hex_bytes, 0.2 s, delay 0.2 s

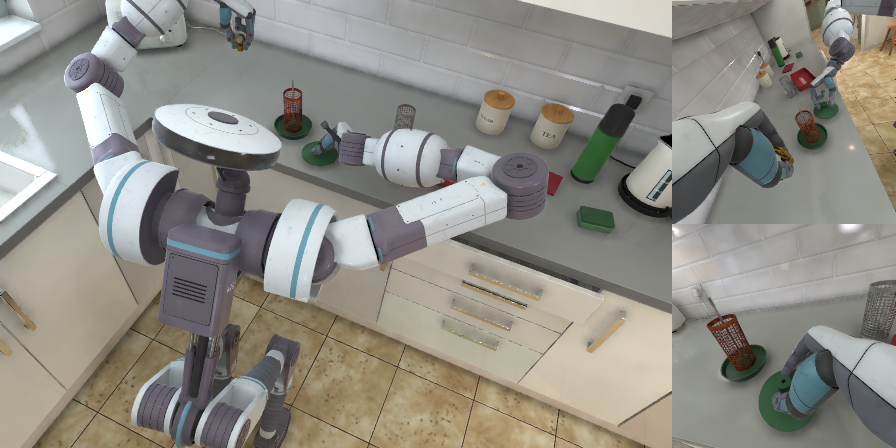R 11 1002 1169, -60 73 33, 48 0 88, 17, tips 21 32 153, 23 85 155, 9 54 86. L -252 794 1390, 0 99 -11, -100 0 5, 2, tips 22 -43 153, 24 -75 155, 9 -56 78. Camera 1958, 5 76 64, 100 -6 0

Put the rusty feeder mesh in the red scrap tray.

81A8007D3800800800CE87FE7B67FF7F984D8018007FF80E800800800800800800FFF800800800800800800800800800
